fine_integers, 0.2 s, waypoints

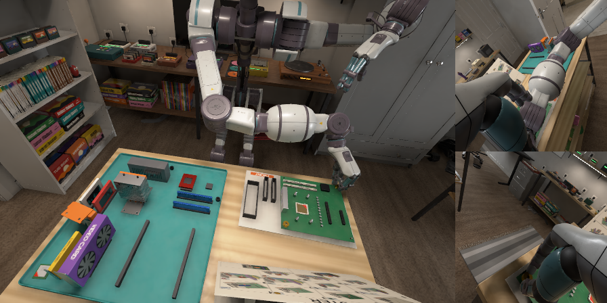R 540 466 43, 5 2 -100, 89 46 5, 4, tips 25 41 153, 25 74 155, 9 56 78. L 331 429 386, 0 0 -100, -77 64 0, 119, tips 21 12 152, 34 -127 155, 9 -129 155. Base. Camera 1156 66 694, -74 -7 -67, -15 99 7
53954,46623,4289,16167,26584,689,365,2460,4109,15324,2452,7429,15483,909,5597,7838,33072,42889,38597,-13286,28459,-67,11900,2101,1210,15235,3382,-12668,15473,858,-12853,15461,0,0,0

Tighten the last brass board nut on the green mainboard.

53963,46664,4278,16215,26561,694,332,2437,4015,15322,2462,7494,15484,909,5600,7828,33067,42896,38584,-13260,28469,-90,11900,2195,1245,15281,3389,-12834,15475,855,-12913,15459,15,7,-2
